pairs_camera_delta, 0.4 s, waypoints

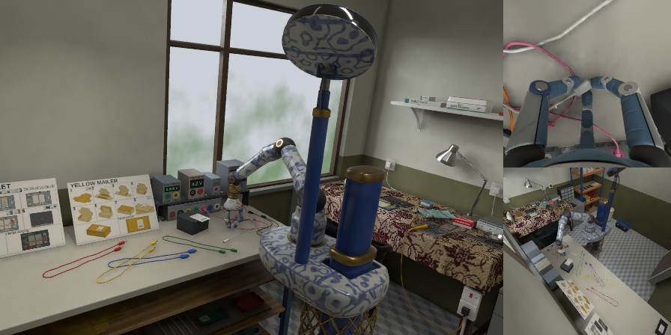R -106 299 1950, -8 97 22, -100 -8 -1, 18, tips 0 -20 145, 14 8 145, -13 8 144. Base. Camera 818, 9 -96 -26

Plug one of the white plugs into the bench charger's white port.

position x=-2 y=+1 z=+1 rotation rx=-12.2 ry=-3.4 rz=+7.5 grip=-6 thumb thumb_x=+0 thumb_y=+3 thumb_z=-1 index index_x=-2 index_y=-1 index_z=-1 middle middle_x=+2 middle_y=-1 middle_z=-1 | base forward=+0 left=+0 turn_left=+0.0
